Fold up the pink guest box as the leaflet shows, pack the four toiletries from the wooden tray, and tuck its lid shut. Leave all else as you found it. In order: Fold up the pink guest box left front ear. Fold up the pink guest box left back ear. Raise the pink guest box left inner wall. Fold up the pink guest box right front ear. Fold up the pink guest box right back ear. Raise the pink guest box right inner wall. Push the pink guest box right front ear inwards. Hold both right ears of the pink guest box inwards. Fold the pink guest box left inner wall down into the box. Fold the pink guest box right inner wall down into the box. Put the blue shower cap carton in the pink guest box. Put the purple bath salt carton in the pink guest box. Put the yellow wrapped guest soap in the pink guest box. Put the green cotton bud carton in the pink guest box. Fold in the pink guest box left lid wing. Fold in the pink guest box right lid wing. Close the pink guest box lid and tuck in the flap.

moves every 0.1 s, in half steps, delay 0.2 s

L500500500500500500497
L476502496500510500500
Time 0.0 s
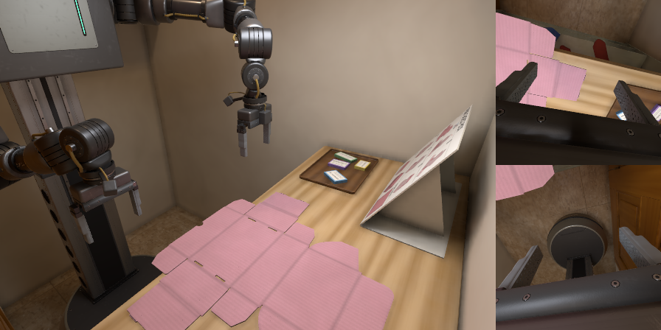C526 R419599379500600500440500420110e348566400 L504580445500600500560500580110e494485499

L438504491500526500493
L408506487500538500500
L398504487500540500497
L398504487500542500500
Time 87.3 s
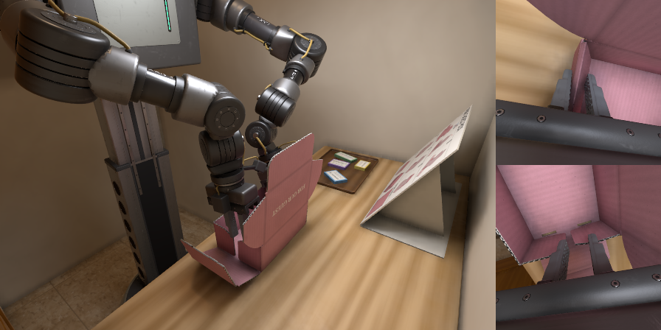C526 R493602371514598489577482439028e438504351 L528608408537588470438499421016e543517468

L504528500500502502493
hold
hold
L502514498502500502500
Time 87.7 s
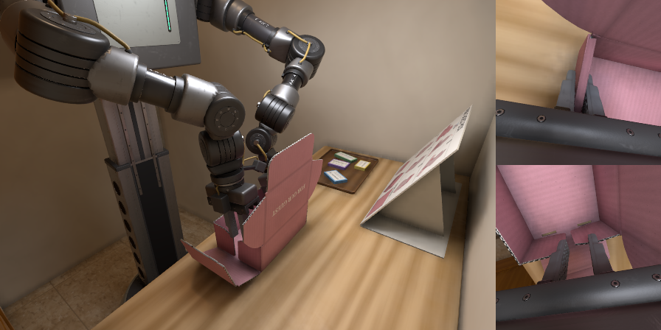C526 R493602370514598489577482439028e438504351 L529612408537588470438500422009e543518468

L502514498502500502497
hold
hold
hold
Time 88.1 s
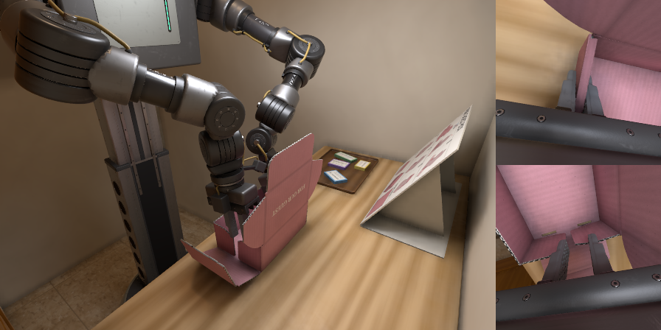C526 R493602370514598489577482439028e438504351 L529612409538588470438500421009e543518468

L502516498
L502522498
L502528498
L502532498
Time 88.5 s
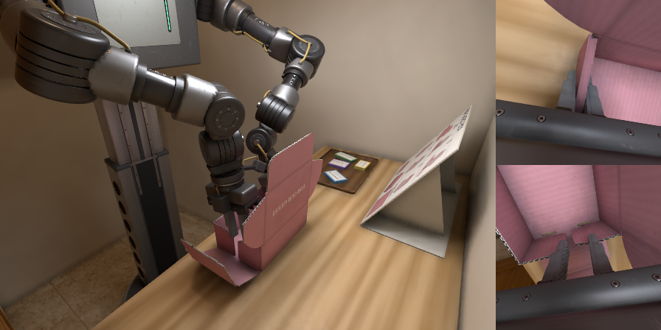C526 R493602370514598489577482439028e438504351 L529612409538588470438500421008e543518468

L502536498502500504508
L502538498
L502540498
L504534496
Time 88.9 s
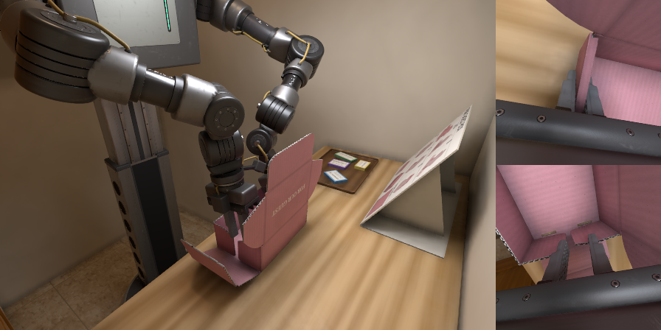C526 R493602371514598488577482439028e438504351 L528614409536589472438500421009e542518468

L504534496
hold
hold
hold
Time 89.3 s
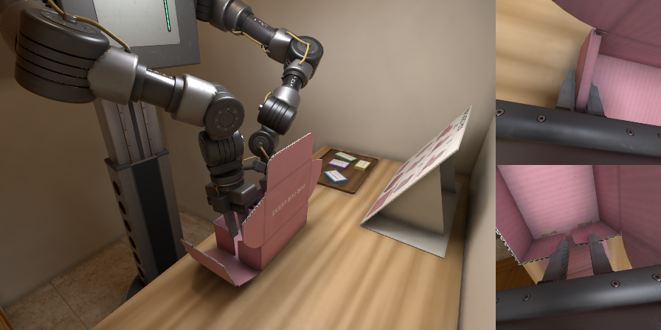C526 R493602371514598488577482439028e438504351 L528615409534590474438500421010e542519468

R486490502508492510521e498482490 L506522494494502492504
R476454504512484514518e494456476 L506512494
R476432506508474510500e488444468 L510506496
R480428508502466500497e486442468 L508500496
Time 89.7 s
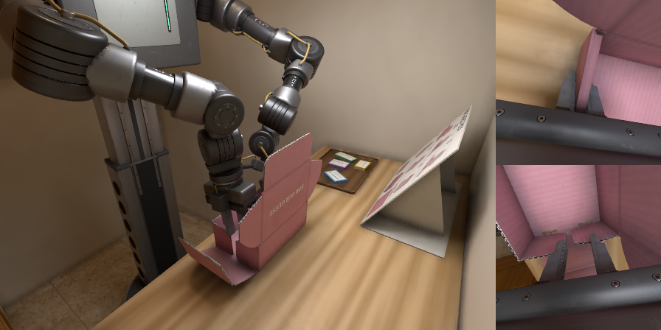C526 R491598371510599493581487443046e438501349 L528615409533591473437500422009e542518468

R482440510496460494500e484450472
R484452506494460492496e480462474 L504502500
R482464502492462492500e480472478 L510504496496502496500
R480470496490464494495 L516506492498508496500
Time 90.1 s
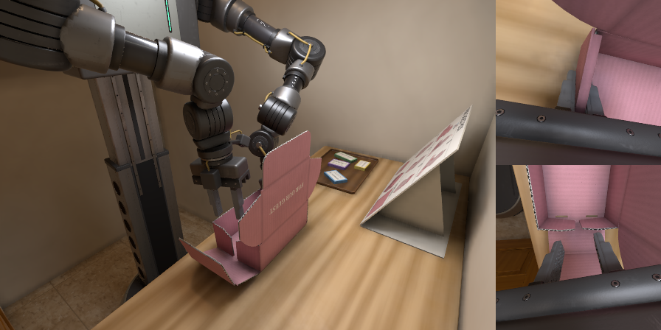C526 R487585373515599494592484465039e434491343 L528614408535589472437500422009e542518468

R472476490488468496500 L528506486498518496500
R464484488484472500495 L540506479498528498500
R452492489484478504500 L548506473498536498500
R446498493484482506495 L550506469498540498500
